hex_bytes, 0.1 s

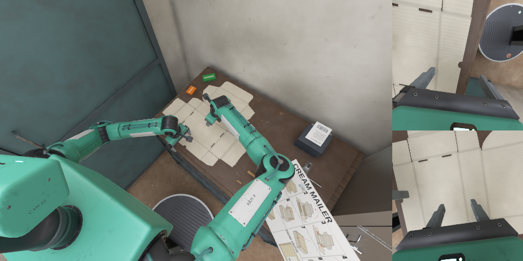R -37 910 522, -22 96 20, 67 0 74, 65. L -208 929 411, 5 100 5, -67 7 -73, 110. Base. Camera 1004, -12 88 45, 99 14 0

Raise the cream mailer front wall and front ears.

80080080080080080069C7FF801807800800800000800800800
